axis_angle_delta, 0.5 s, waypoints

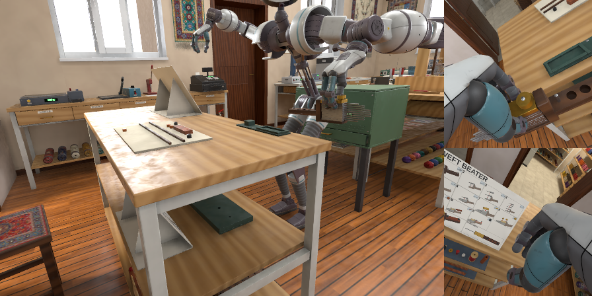R 467 -430 1196, -1 -1 -100, 100 0 -1, 30, tips 21 33 153, 30 83 154, 6 83 154. L 419 663 924, 0 0 -100, -98 -19 0, 18, tips 21 -38 153, 31 -76 155, 6 -77 154. Camera 1108 1272 1034, -39 -88 -29, -91 42 -4

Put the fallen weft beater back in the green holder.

right position: 0.0 -0.1 0.0; rotation: 0.50 -0.87 0.06 0.1; gripper: 2.9; thumb: 0.0 0.0 0.0; index: 0.0 0.0 0.0; middle: 0.0 0.0 0.0
left position: 8.1 -5.6 3.2; rotation: -0.05 0.03 -1.00 4.7; gripper: 0.3; thumb: 0.3 -3.1 -1.2; index: -0.2 2.2 -0.9; middle: 0.0 1.1 -0.4
